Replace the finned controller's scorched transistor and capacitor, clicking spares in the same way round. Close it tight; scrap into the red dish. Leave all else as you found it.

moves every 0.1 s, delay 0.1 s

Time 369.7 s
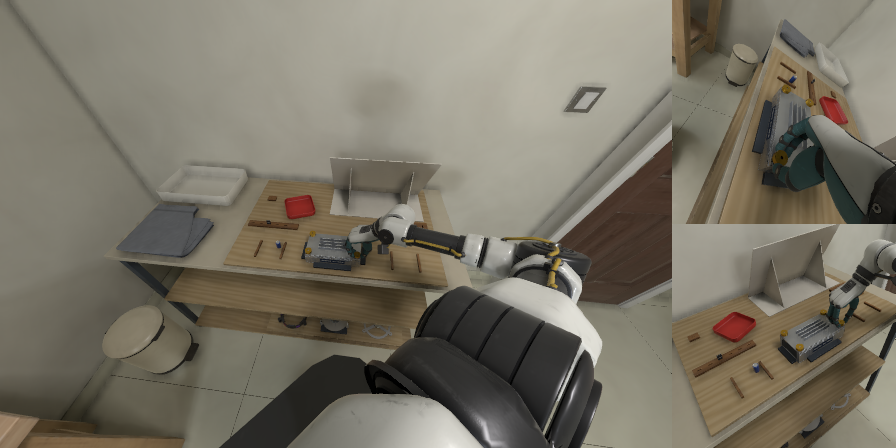C546 R518659367501600500406501533015t515532624i524563625m506562625r490542556l478541551e591586303 E461545

R499499499499460500500
R499499499499456500500t502524491i497487496m500488495
R499499499500452500500
R499498499500448500500t502523491
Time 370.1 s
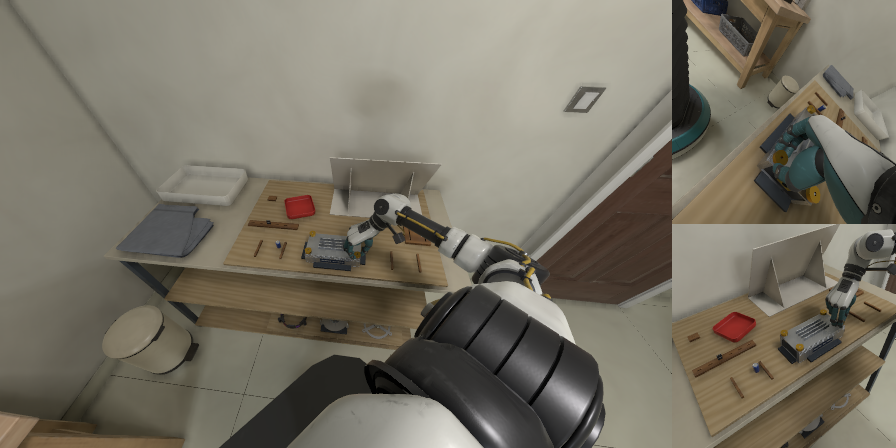C546 R518659368500600500402500480015t515533623i524563625m506562625r490543556l478541551e580597308 E461545

R499498499500448500500
R499498499499462500500
R499498499499482499500t502522492m499488495
hold
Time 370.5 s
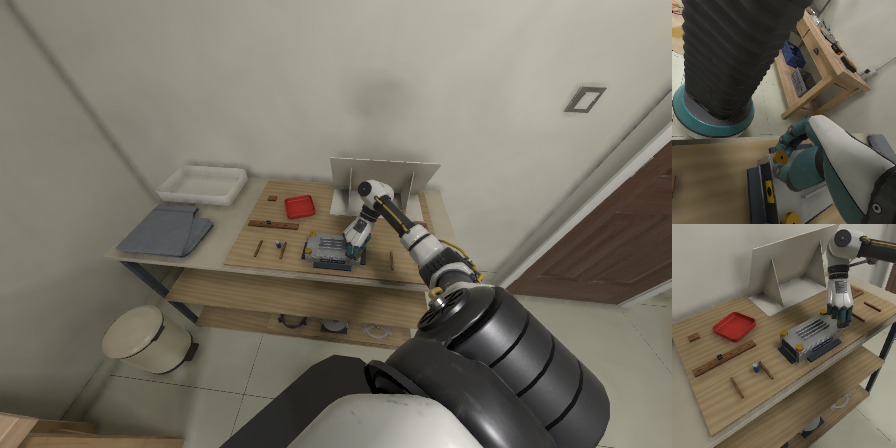C546 R518658367499600499437499423015t515533624i524563625m506562625r490543556l478541551e557608315 E461545

Rt502521492m500489495
Ri498488495
Ri498488496
hold
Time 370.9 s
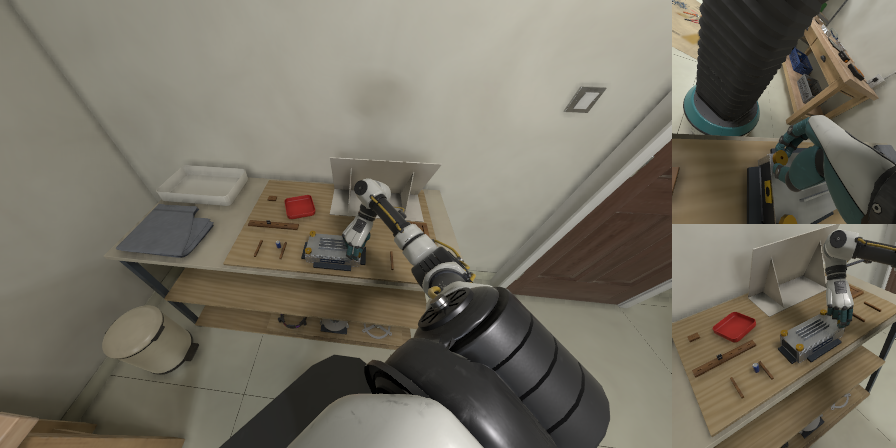C546 R518658368500600499438499422015t515532624i524563625m506562625r490543556l478541551e556608315 E461545

R500499499
hold
hold
hold
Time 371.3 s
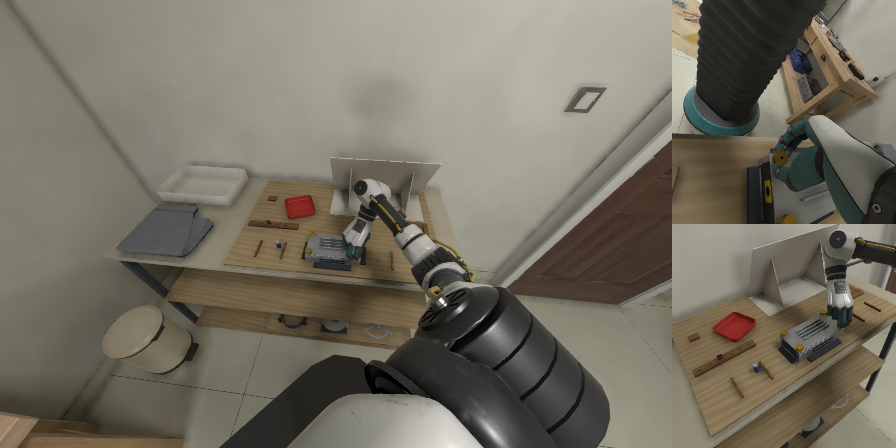C546 R518659368500600499438499422015t515532624i524563625m507562625r490543556l478541551e556608315 E461545

R500495499
R500491499
hold
hold
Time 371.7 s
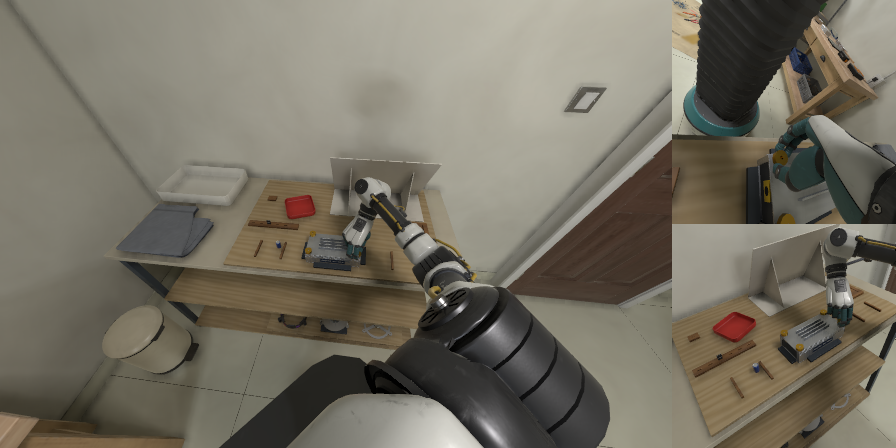C546 R518657368500600499438499422015t515532624i524563625m507562625r490543556l478541551e557607315 E461545

R500498499
hold
hold
R500490499
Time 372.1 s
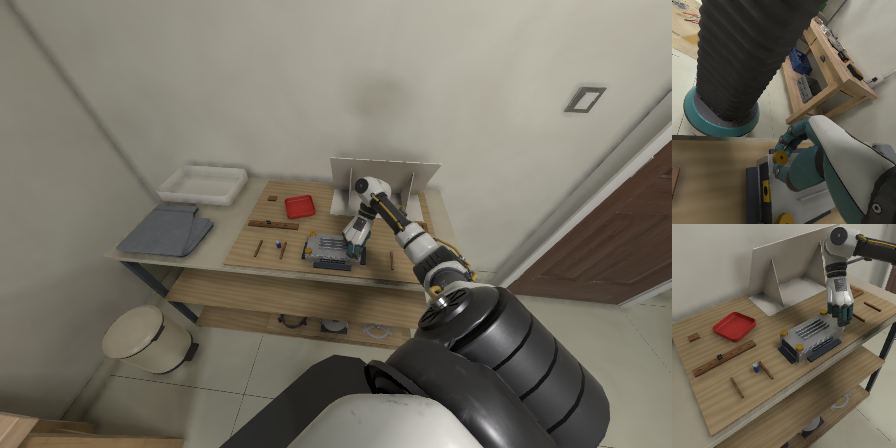C546 R518657368500600499438499422015t515532624i524563625m507562625r490543556l478541551e557607316 E461545

R500482502500503500500
R499484513500515500500
R497492525501528500500
R495498538500541500500
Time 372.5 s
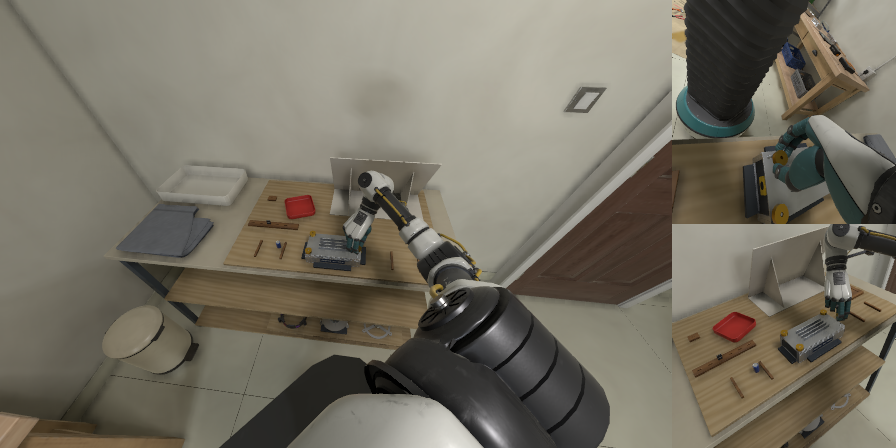C546 R518652371500600499428500430015t515532624i524563625m507562625r490543556l478541551e559605317 E461545

R494499546500549500500
R494499551501554500500
R494498551501556499500
R495498552501557499500
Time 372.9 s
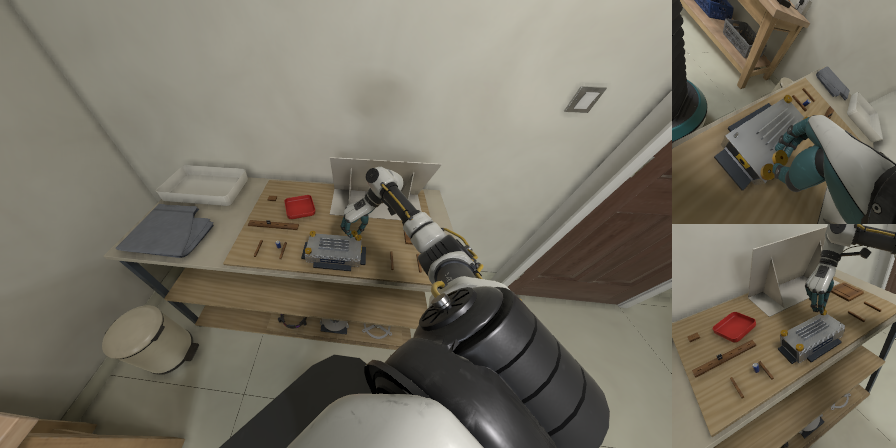C546 R516653390500600499400500490015t515532624i524563625m507562625r490543556l478541551e559602319 E461545

R494502550501555500500
R495515541502545500500
R495530530502533500500
R497539515502518499500
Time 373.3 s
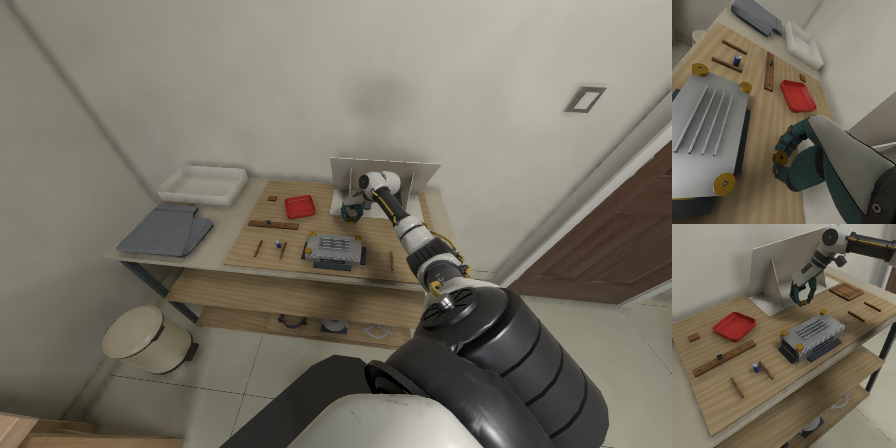C546 R514657408500600498417501555015t515532624i524563625m507562625r490543556l478541551e553605320 E461545

R499539505
R500530499
R500520497
R499508498
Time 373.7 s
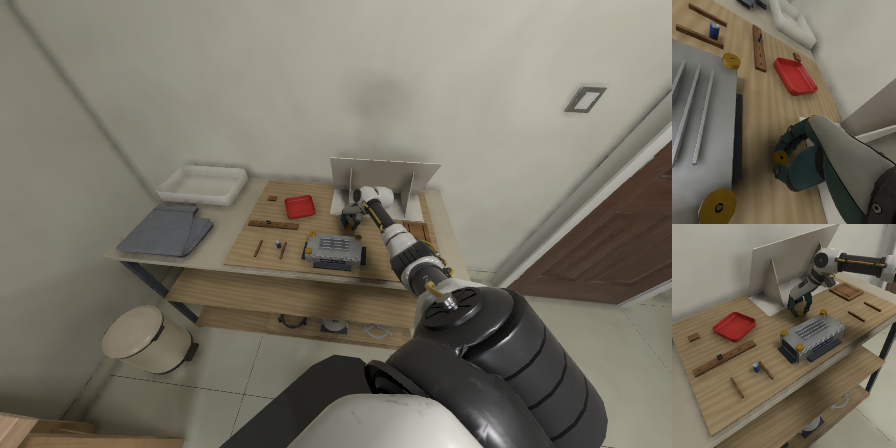C546 R514671411500600499423501564015t515532624i524563625m507562625r490543556l478541551e544608320 E461545

R499502498
hold
hold
Rt501511497i499494498m500495498
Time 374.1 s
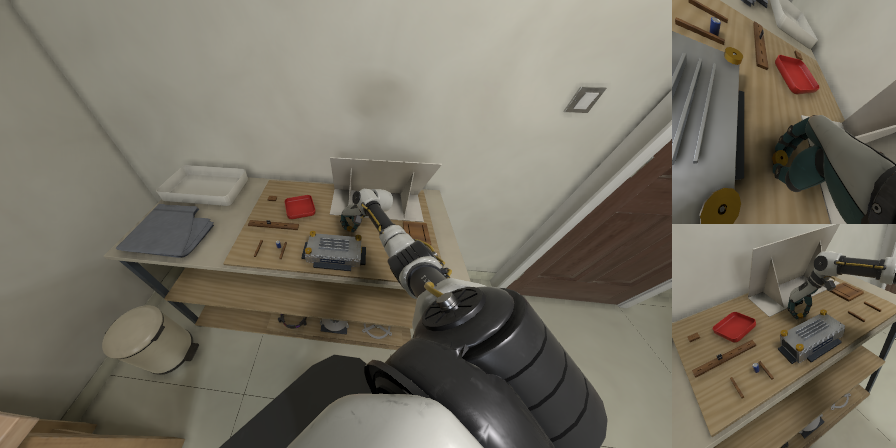C546 R514672411500600500423500563015t515532624i524563625m507562625r490543556l478541551e543608320 E461545

Rt500501500i500500501m500499500
Rt500498500i500502500m500502500
Rt500496500i500505500m500504500
Rt500490500i500511500m500510500r500499502l500499501
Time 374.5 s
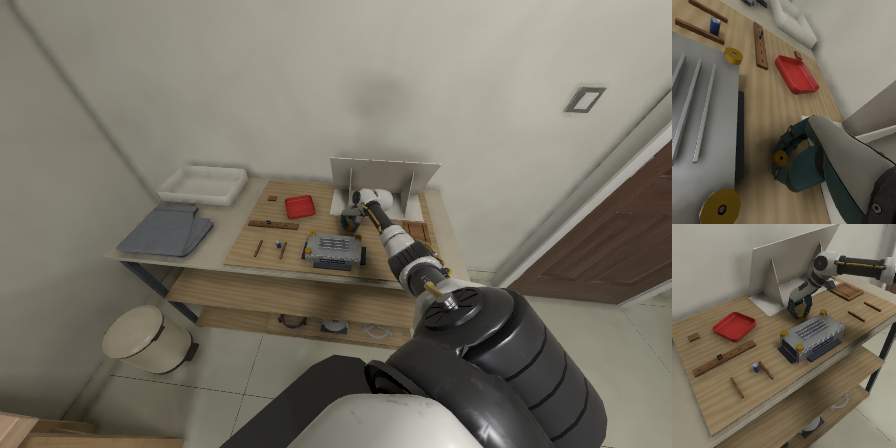C546 R514672411500600500423500563019t515530624i524564625m507564625r490543556l478541551e543608320 E461545

Rt500489500i499512500m500511500r500497503l501497503
Rt500489500i499511500m500507500r500498506l500498505
Rt501493500i499508500m500502500r500499504l500499503
R500493498l500500502
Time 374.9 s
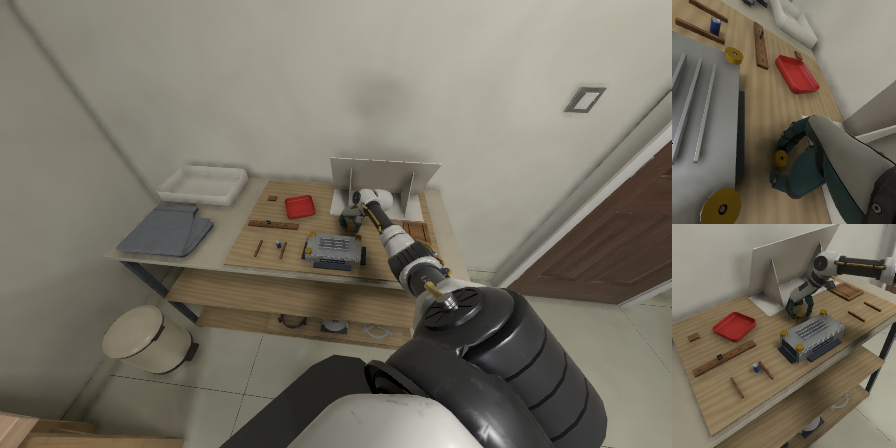C546 R514672411500600500423500563041t515519624i523575625m507574625r490540561l478539555e543608320 E461545

R500482498t500501500i500501500r500500505l501500504
R500466499500501500500t500512499i500495500m500497499r500500504l501500503
R500454499t501524496i500488499m499491498r500501500l501501500
R501454496500509500500t500502500i500499500m500499500r500500501l500500501
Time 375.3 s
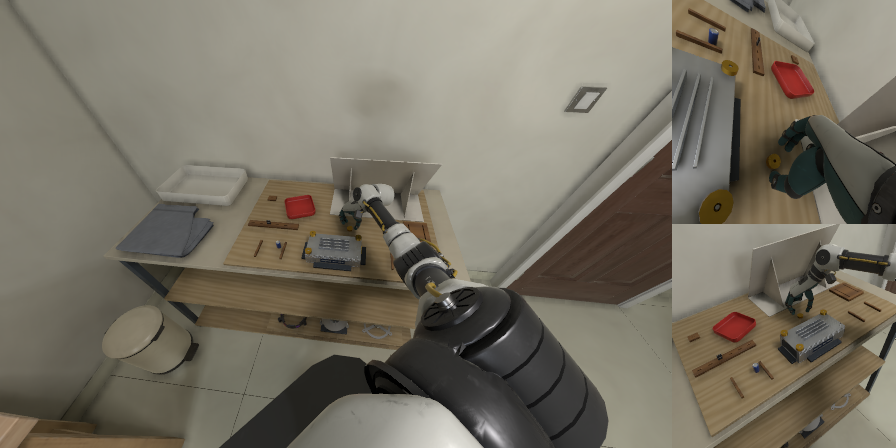C546 R514664411500600500423500564035t515524624i523575625m507572624r490540565l479539558e546608319 E461545

R502465491500522500500t500492501i501501500m500503501
R502478486500532500500
R503487484500538500500
R503493483500542500500
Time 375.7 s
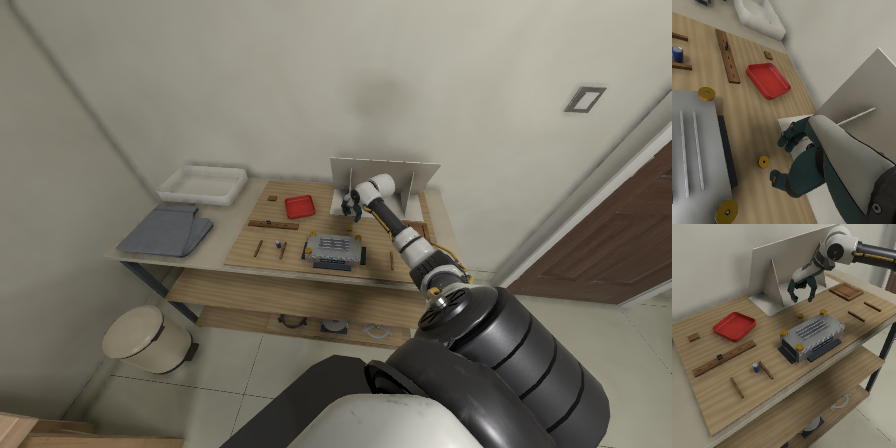C546 R515652408501600500447501585037t515521624i524573625m506573625r490540566l479539559e555609314 E461545

R504498482500546500500
R504499481500550500500
R505499480500553500500
R505499480500553499500
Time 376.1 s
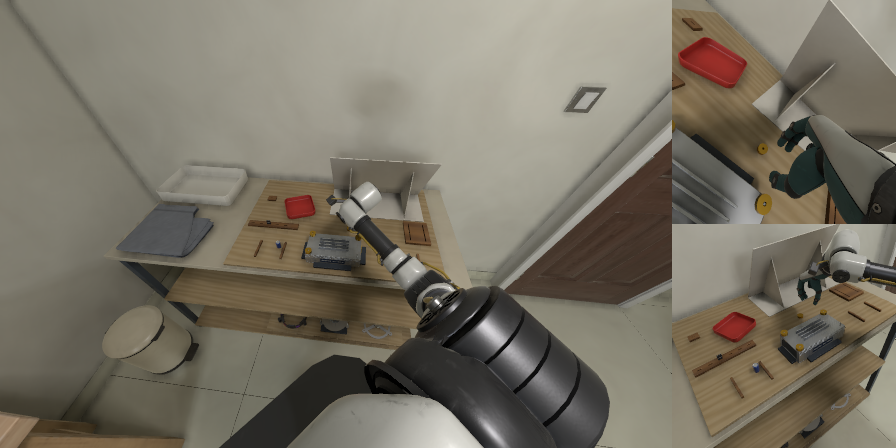C546 R517651401500600500509500600038t515520624i524573625m506573625r490540566l479539559e551617306 E461545

R505499480499553499500
R504499480499554499500
R504499481499552499500
R504499481499550499500
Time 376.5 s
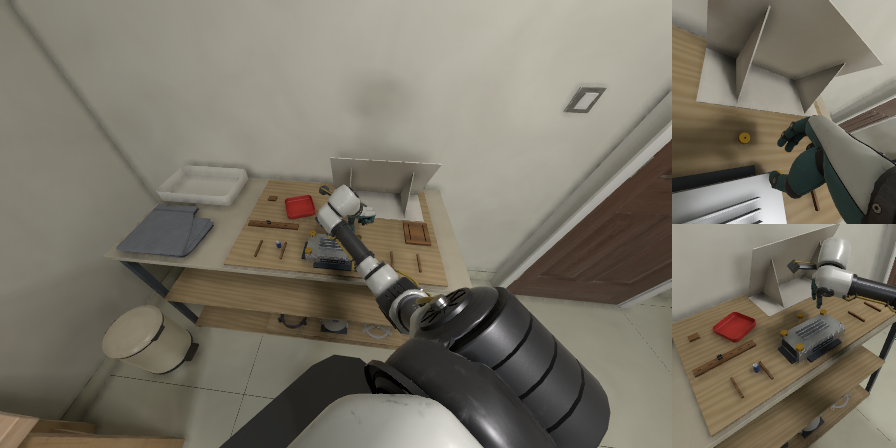C546 R519651394499600500573500568038t515520624i524573625m506573625r490540566l479539559e536622304 E461545

R503501484499541499500
R502506488499528499500
R501508492499515499500
R501504496499506500500
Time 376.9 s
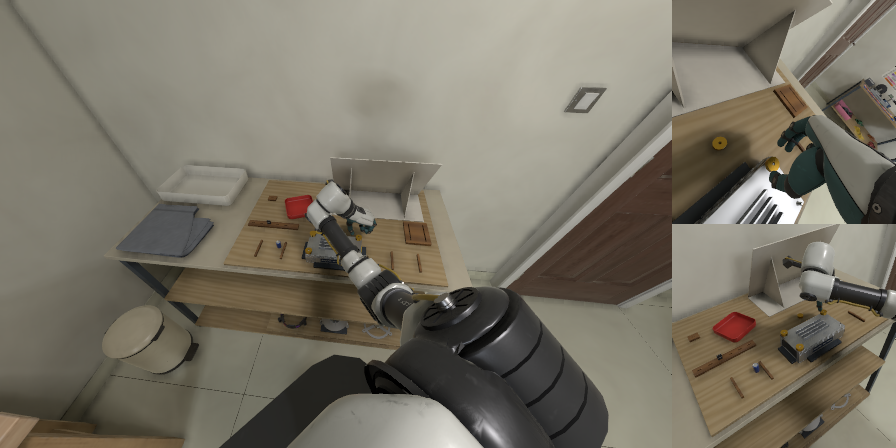C546 R520653388500600500597500525038t515520624i524573625m506573625r490540566l479539559e525620308 E461545

hold
hold
hold
hold
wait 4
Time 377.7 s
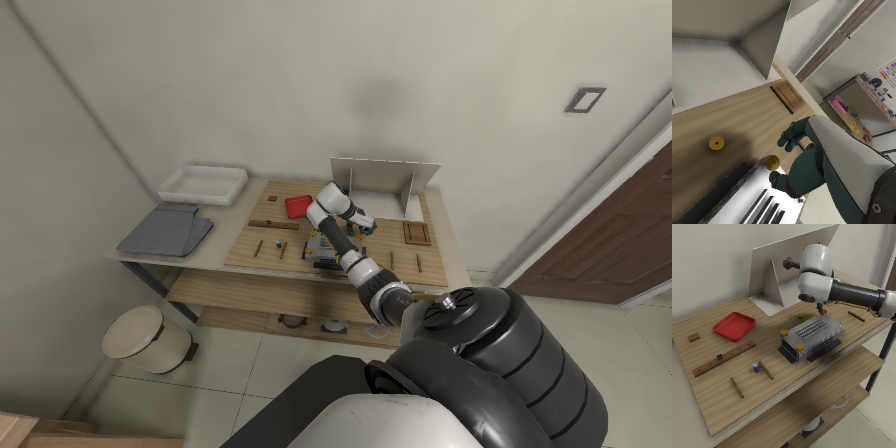C546 R521653388500600499598500522038t515520624i524573625m506573625r490540566l479539559e524619308 E461545

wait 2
R498504498t500503500m500499500
R498511498501500500500t501514498i499494500m500494499r500500498l500501499
R498514498t500505500i499498500m500498500r499500500l501500500
R499512498t501515497i499492499m500492498r500500498l500500499
R500507498t499495501i500500501m500501501r500500501l500500501
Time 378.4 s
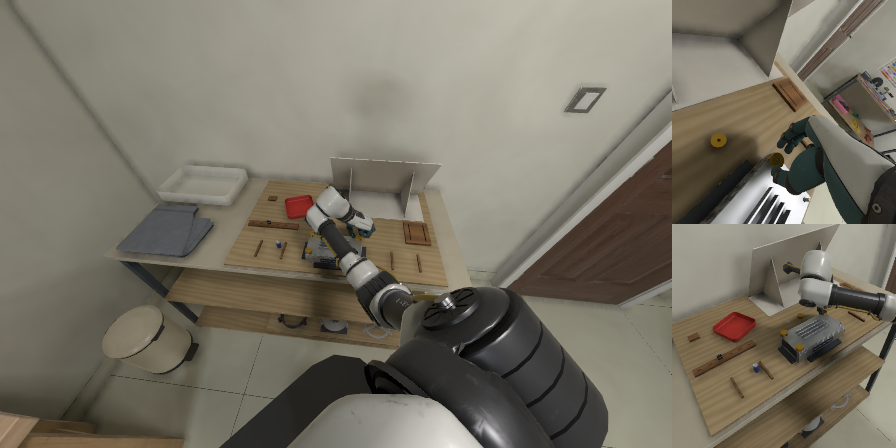C546 R520657388500600500598500522025t516529623i523570625m506569624r490540565l479539559e524620307 E461545

hold
R501499499t499491502
Ri500501500m500501500
hold
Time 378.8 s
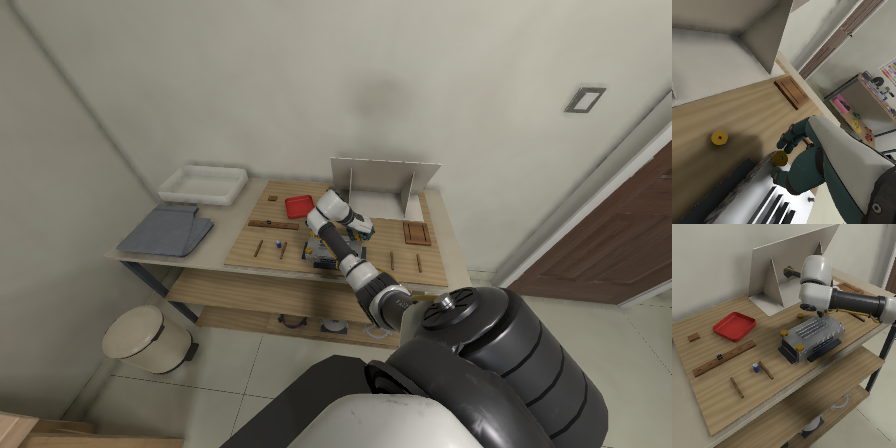C546 R520659388500600500598500522029t515525624i523569626m506570625r490540566l478539560e524620307 E461545

Rt500505500i500493500m500495500
Rt500506500i500494500
Rt500507500i500493500m500495500
R500499499500498499500t500506500i500498500m500495500
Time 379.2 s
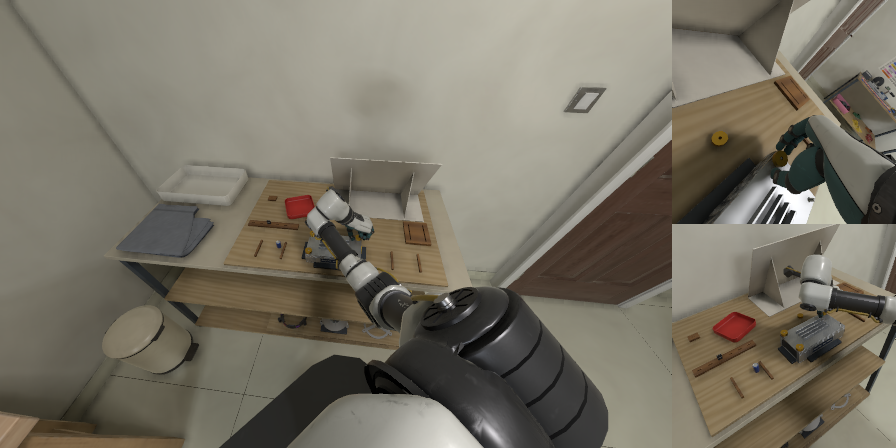C546 R520659388500600500598500522024t515527625i523565626m506566625r490540566l478539560e524620307 E461545

R500499499500497499500t501504499i500496499m500499500
R499499498500496500500t501513495i499492497m500495497r500500498l501500498
R499499498500494500500t502523491i498487495m499490495r500500497
R500499499500492500500t503526490i498485495m499488495r500500497l501500497
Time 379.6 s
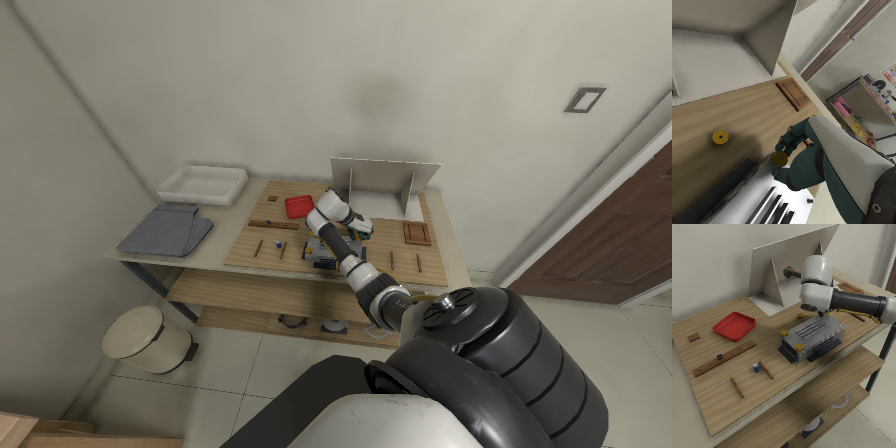C546 R520659388500600500596500526017t515531624i524563626m506563625r490540565l479539559e525621306 E461545

R500498499500488500500t503529488i497483494m499487494r500500497
R500498499500484500500t503529487i497483493m500487494r500500497l501500498
R500498499501480500500t502531486i497482493m500486494r500500497l500500498
R500498499501478500500t502530487r500500497l500500498
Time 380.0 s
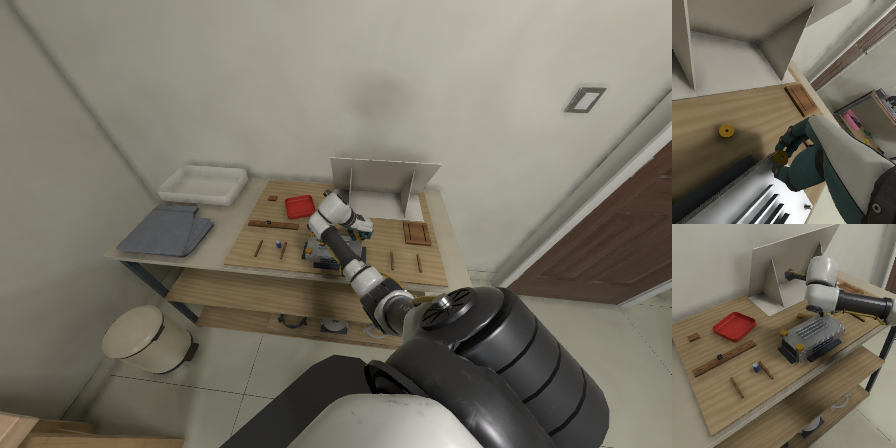C546 R520660388500600499592500540014t516533624i524562625m505562624r490540562l479539556e527623304 E461545

R500498499500476500500t501528488i497483494m500487495l500500498
R500498499500474500500t501526489i496485495m500488495r500501497l500501498
R500498499500469500500t501523491i497487496m501490496l500501498
R500498498500464500500t501520492i497488496m501491496l500501498
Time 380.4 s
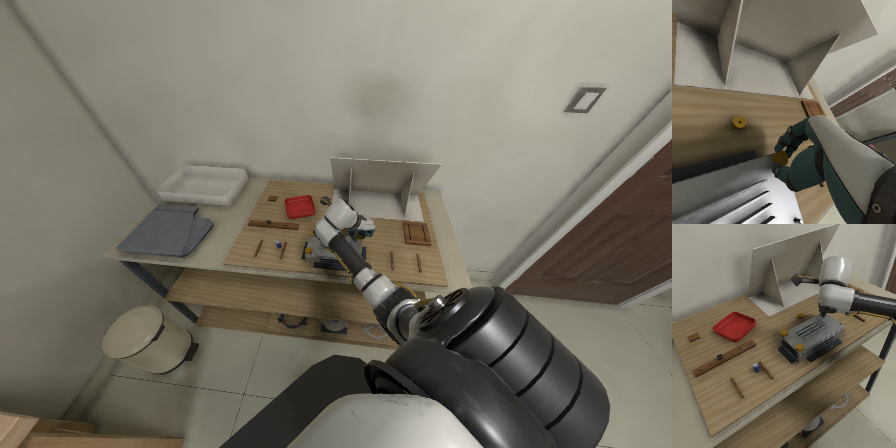C546 R520660388500600500574500567014t515533624i525561625m505562624r490540559l479540553e535625299 E461545

R501498498500458500500t500518494i498489496m501492497r500501499
R500498499500452500500t500516495i498490497m500493497l500501499
R500498499500447500500r499501499
R500498499500445501500t500515495i498491497r499501499
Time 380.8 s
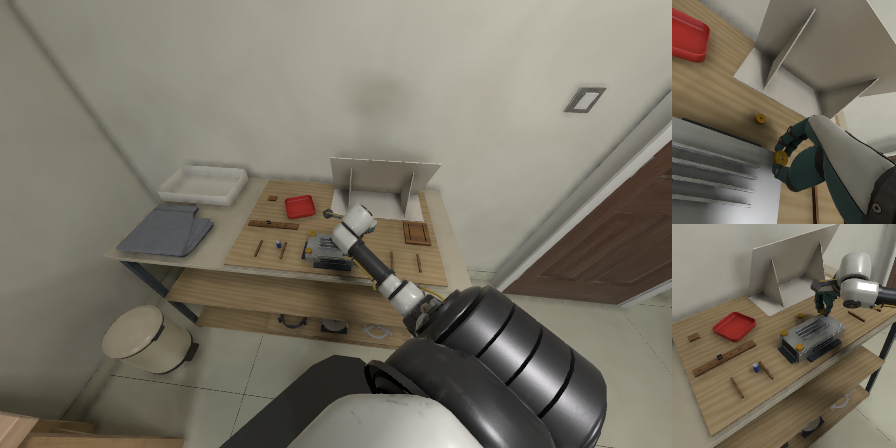C546 R520659388501600500527500596015t515532624i525561625m506562625r490541557l478541551e553624294 E461545

R500498498500447501500r500502499
R500498499500451501500t501516495
R500498499499454500500t501518494i497490497m500492497
R500498499499458500500t502520493i497489496m500490496
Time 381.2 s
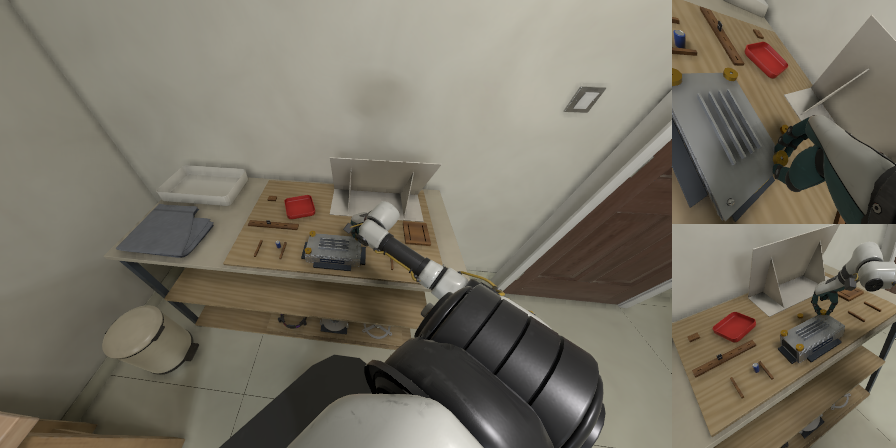C546 R520659388501600500456500590015t515532624i525561625m506563625r490543556l478542551e574610298 E461545

R500499499499460501500t502521493i497488496
R501499500499460501500
R501499500500460500500
R500498500500459500500
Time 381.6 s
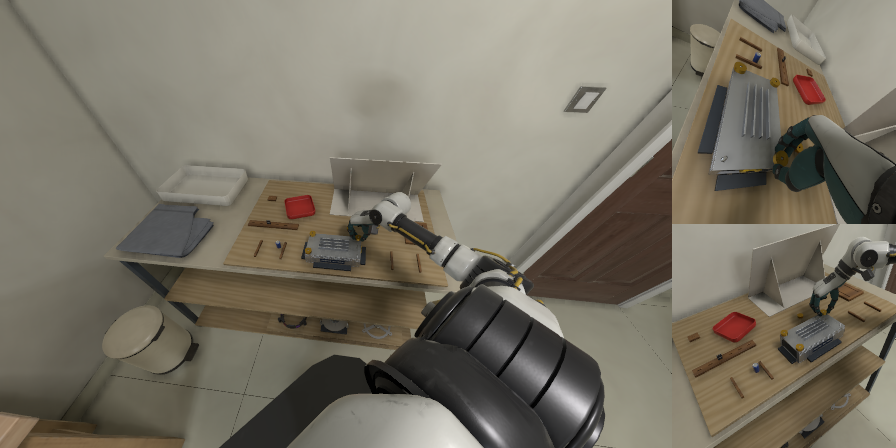C546 R520659388501600500414501551015t515532624i524562625m506563625r490543556l478542551e577602306 E461545

R500499500500455500500t501519493i498488496m500491496
R500499500499451500500
R500499500499451499500t501518494i498489496
R500499500500453499500
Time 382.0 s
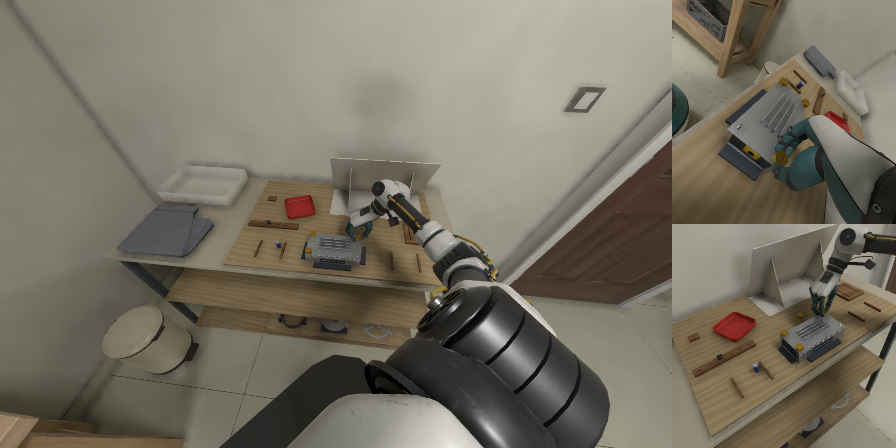C546 R520659388500600501400500493015t515532624i524562626m506563625r490543556l478542551e563603316 E461545

R499498499500458499500t500517494
R499498498499474499500
R499498498499489499500t500519493i497488496
Rt500520493i497488496
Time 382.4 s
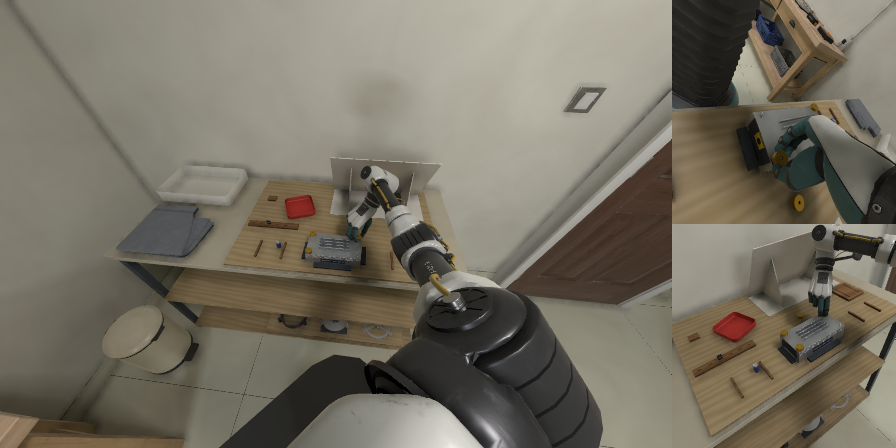C546 R520659388499600500419500442015t515532624i524562625m506562624r490543556l478542551e542598327 E461545

Rt500521492i497487495m500490496
Ri498487496
R500498498500502499500t500510497i499494498m500495498
R499498498500504499500t501500500i500501500m499500500
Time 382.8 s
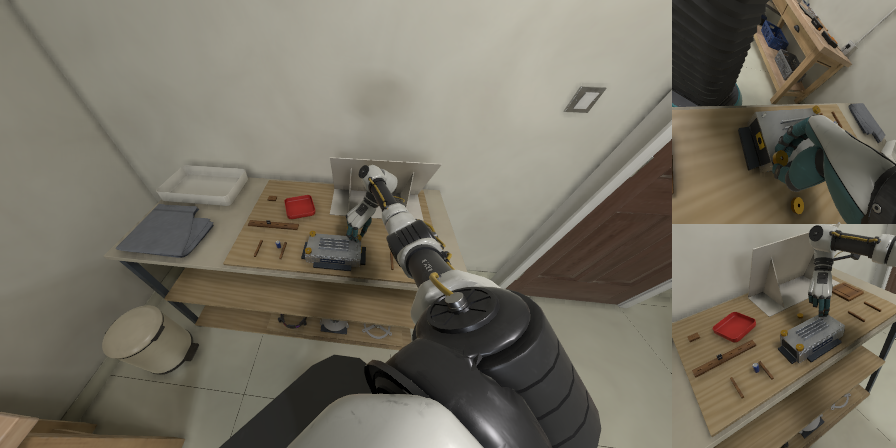C546 R520659388500600500419500441015t515532624i524562625m506562625r490543556l478542551e541598328 E461545

R500498499500515499500t500498500i499503500m500502500
R501498499501530500500t500496500i499505500m500504500
R501499498501541500500t500494500i499506500m500507500r500498502l500499502
R501499497500546501500i500506499m500505500r500499504l500499503
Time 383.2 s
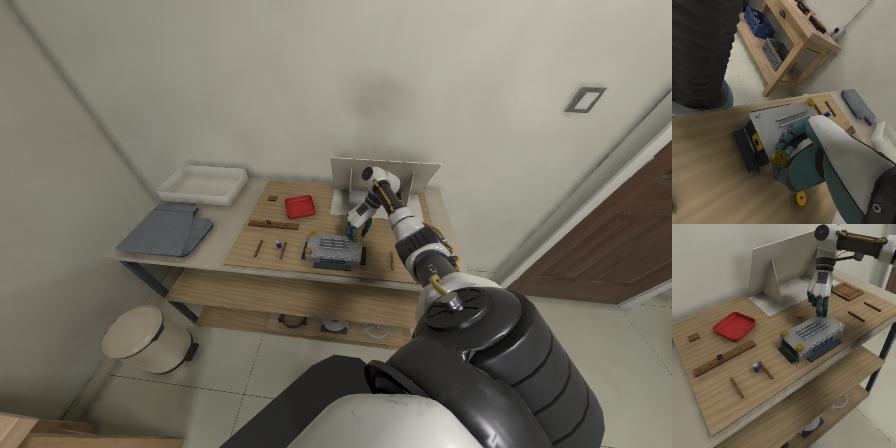C546 R520659388501600500409501458021t515529624i524566626m506565625r490543556l478542551e550601323 E461545

R500498497500549501500i500505500r500498507l501497504
R499498497500547501500l501499505
R498498497501543501500i500500501r500500504
R498499498501541500500i500498500r500500502l500500503
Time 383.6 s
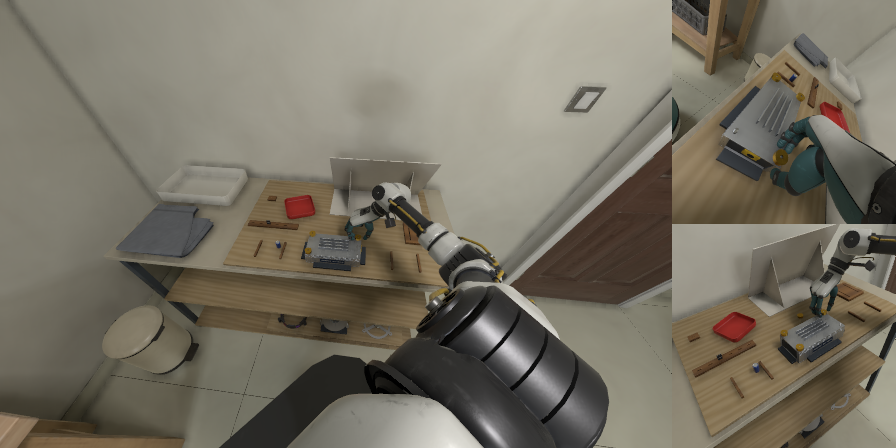C546 R520659388501600499402501521031t515524624i524572625m506570625r490541562l479539556e571602311 E461545

R498499499501541500500m500500501r500500502
R498498499501541501500l500500502
R499498499501541501500r500499501
R499499499501544500500r500499501
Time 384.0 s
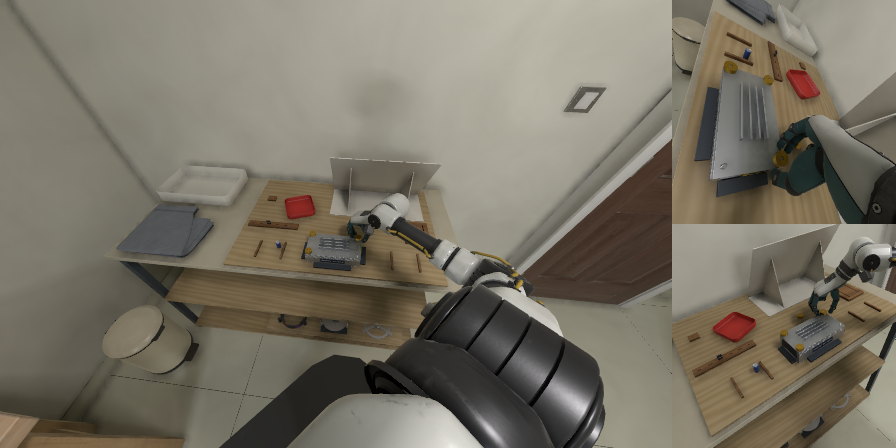C546 R520659388501600500429501570031t515524624i524570625m506570625r490541565l478539559e578604303 E461545

R499499499500548499500
R498499500500553499500
R498499500500555499500
R499500500500557499500
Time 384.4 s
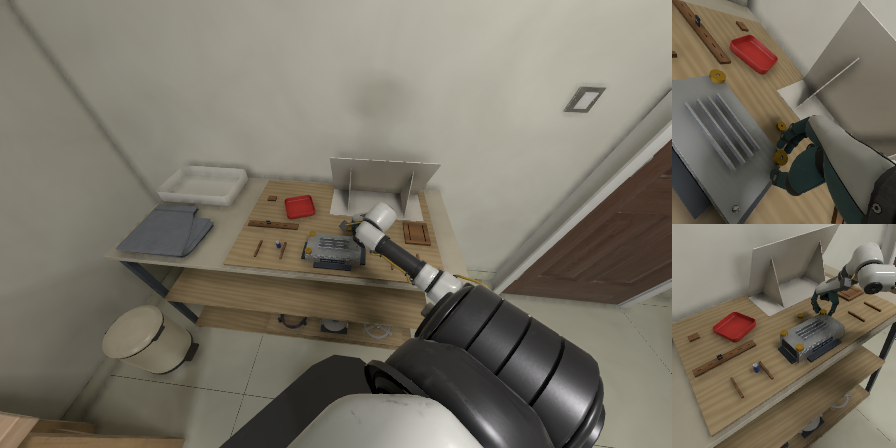C546 R520659388500600500485500599031t515524624i524570625m506570626r490540566l478539560e567616296 E461545

R499500500500557499500
R499499500500557499500
R498499499499557499500
R499499499499557499500
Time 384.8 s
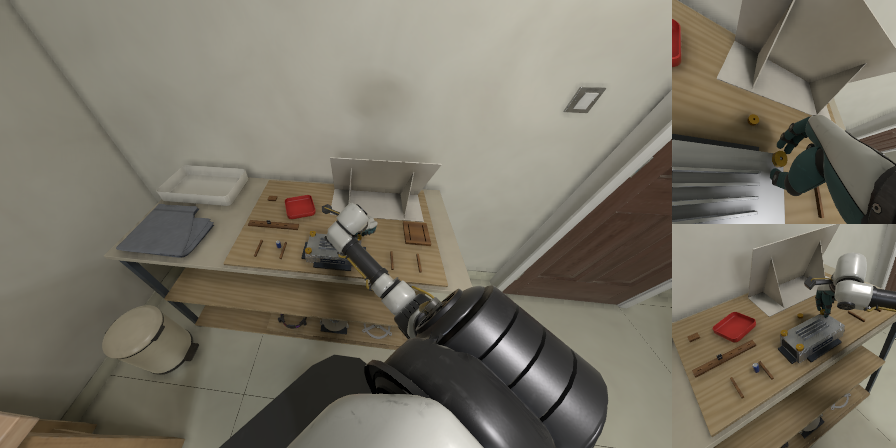C546 R520659388499600501558500581031t515524624i524570625m506570626r490540566l478539560e542626296 E461545

R499499499499555499500
R499498498499537499500
R499498498499517499500
hold
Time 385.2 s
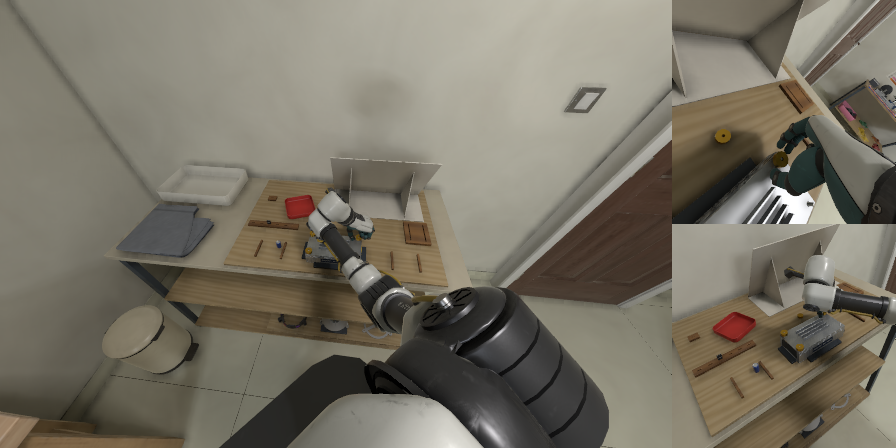C546 R520659388500600501597500526031t515524624i524570625m506570626r490540566l478539560e525621306 E461545

hold
R499498498
hold
hold
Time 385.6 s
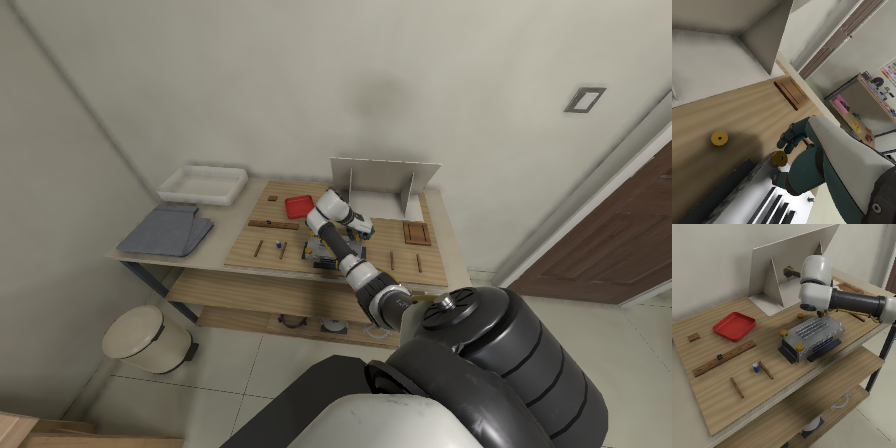C546 R520659388500600500597500522031t515524624i524570625m506570626r490540566l478539560e523620307 E461545

R499498499
hold
hold
R500498498
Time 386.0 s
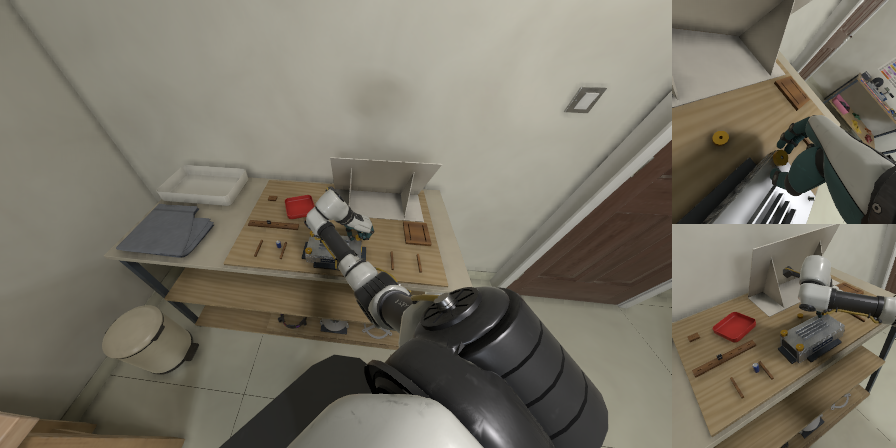C546 R520659388500600500597500522031t515524624i524570625m506570626r490540566l478539560e523620307 E461545

hold
Rt500504500i500496500m500495500
Ri500495500m500494500
R501498498500498500500t500504500i500495500m500494499
R501498498500497500500t500504500i500495500m500495499
R501498499500496500500i500495500m500499500
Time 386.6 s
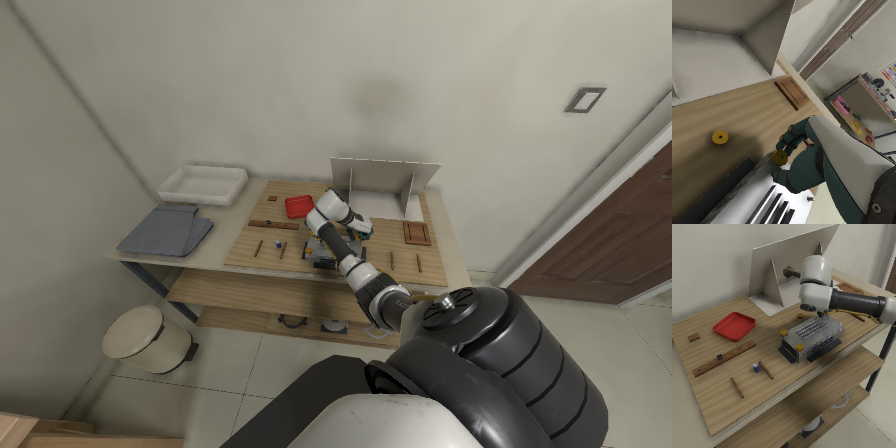C546 R520659388500600500597500524020t515529624i524565626m506563625r490540566l478539560e524621306 E461545

R500498499500493500500t500504500i500501500
R499498499501489500500t500510497i499495498m500495498r500500499l501500499
R499498498501474500500t502523492i498488496m499489495r500500497l501500497
R500498498500458500500t503527489i498484494m499486493
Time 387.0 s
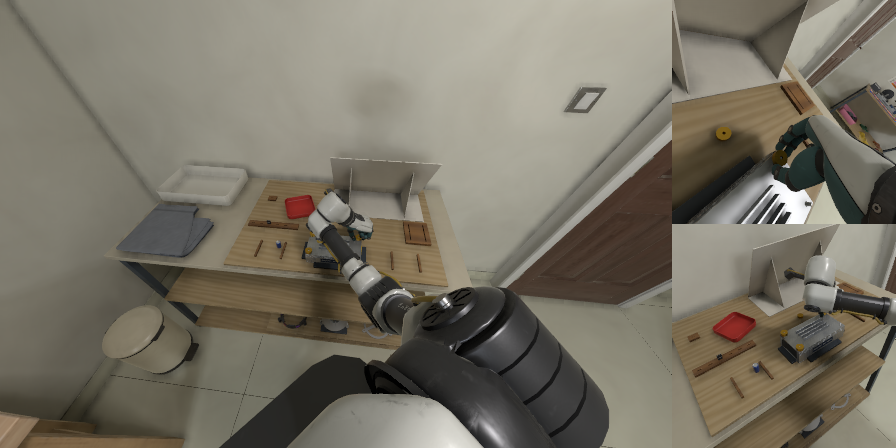C546 R520659388500600500593500536017t515531624i524564625m506563625r490540565l479539559e526622305 E461545

R501498498500447500500t502520492i498487495m500489495r500500497l501500497
R501498499500445500500t502521492i498485495r500500497l500500498
R500497499500444500500t502524490i497484495m500488495l500500498
R499497499500445500500t502528488i497483494m499487494r500500497l500500498
